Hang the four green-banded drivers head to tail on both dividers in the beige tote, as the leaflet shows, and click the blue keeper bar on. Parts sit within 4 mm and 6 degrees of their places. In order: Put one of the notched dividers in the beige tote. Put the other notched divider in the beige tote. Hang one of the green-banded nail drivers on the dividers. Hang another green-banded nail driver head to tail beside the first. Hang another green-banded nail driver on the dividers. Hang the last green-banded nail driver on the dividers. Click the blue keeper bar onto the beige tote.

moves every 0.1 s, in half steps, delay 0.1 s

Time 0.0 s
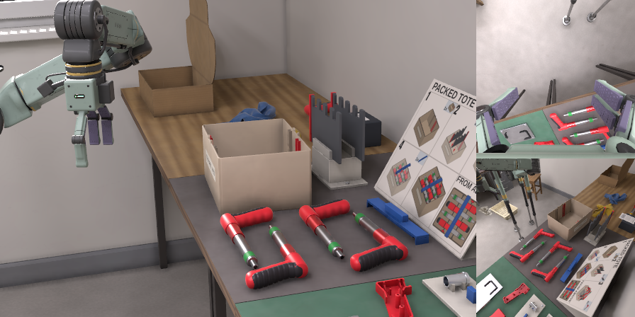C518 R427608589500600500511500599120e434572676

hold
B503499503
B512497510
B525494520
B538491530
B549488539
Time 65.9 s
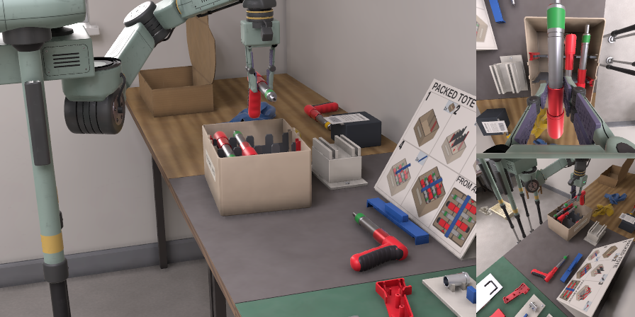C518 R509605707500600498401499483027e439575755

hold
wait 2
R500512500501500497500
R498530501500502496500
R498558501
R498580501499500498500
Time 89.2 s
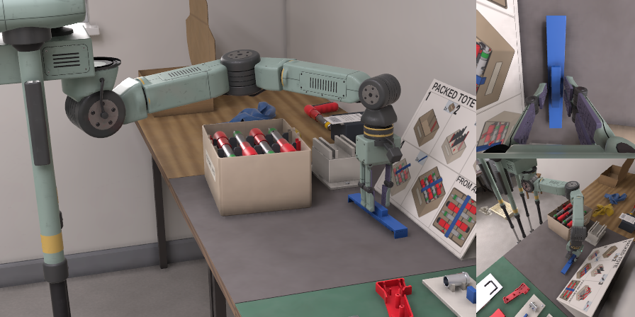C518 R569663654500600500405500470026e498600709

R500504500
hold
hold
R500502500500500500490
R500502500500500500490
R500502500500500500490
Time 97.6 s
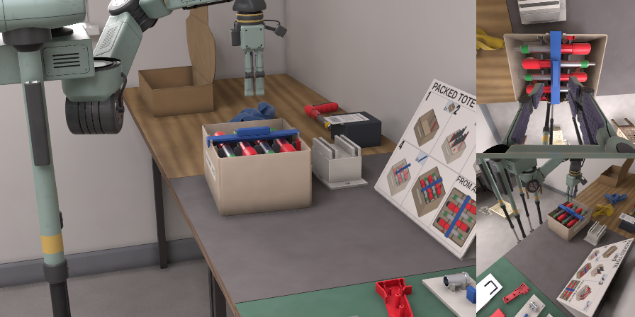C518 R503606704501600500516499401045e430566752

done
